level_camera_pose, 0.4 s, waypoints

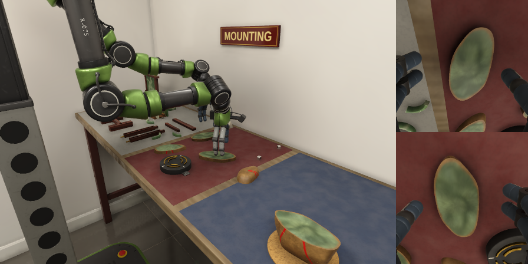R 78 418 885, 1 100 -1, -32 -1 -95, 92, tips 0 -55 145, 12 54 147, -12 54 146. L 35 410 1131, 0 100 -6, 49 -5 -87, 92, tips 0 55 145, 12 -54 147, -12 -54 147. Base. Camera 480, -1 38 93, 100 4 0
R519604471501600499468499405092t500500500i500500500m500500500 L509602533500600494549495413092t500500500i500500500m500500500 B500500500

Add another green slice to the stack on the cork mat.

R515614475500600499468499405093i500501500 L509602533500600494549495413093m500499500
